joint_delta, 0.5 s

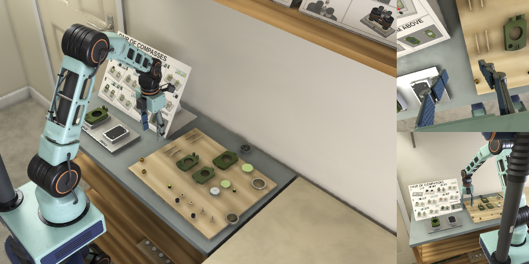R joints -8 24 10 110 -5 46 20, 467 126 98, 1 0 -100, 1 -100 0, 74. Torso joints 352. Base. Camera -271 -859 1147, 53 54 -65, 72 -69 2

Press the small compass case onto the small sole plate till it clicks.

R626514472478510506343500 B500500500
